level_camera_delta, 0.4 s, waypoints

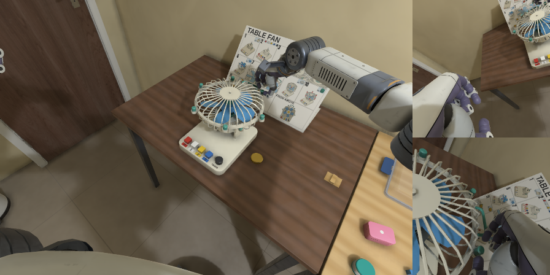R 199 455 585, 0 100 1, -34 -1 94, 14, tips 17 26 107, 17 68 108, 6 43 74, -10 40 65, -22 39 58. L -364 205 274, 0 100 0, -29 0 -96, 14, tips 17 -26 106, 17 -68 108, 6 -43 74, -10 -40 66, -21 -39 60. Base. Head 17 50. Camera 632, 0 77 64, 100 0 0

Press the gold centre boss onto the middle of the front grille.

R501479497500502500503t499495501i499505500m499500500r500500500l500500501 L500500500500499500501t500500500i500500500m500500499r500499499l500500500 B500500500
